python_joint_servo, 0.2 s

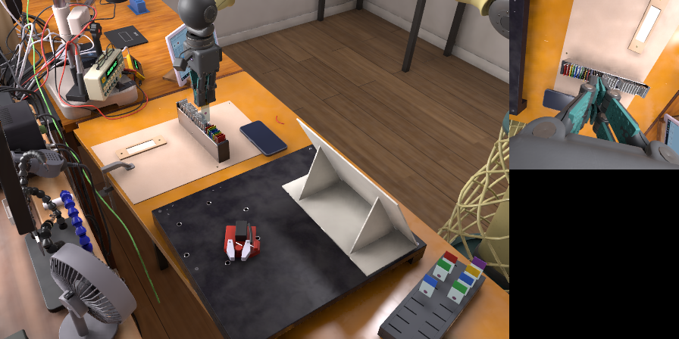R joints 154 74 12 96 -78 -73 13, 631 -680 161, 1 -1 -100, -6 -100 1, 0. Torso joints 605. Base. Camera 1157 196 824, -46 -59 -67, -78 62 -1
arm.servo_j([2.681, 1.297, 0.207, 1.679, -1.356, -1.280, 0.226])
arm.gripper.move(0.000)
torso.move(0.605)
base.move(0.000, 0.000, 0.000)

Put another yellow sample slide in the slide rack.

arm.servo_j([2.645, 1.300, 0.214, 1.669, -1.352, -1.257, 0.216])
torso.move(0.604)
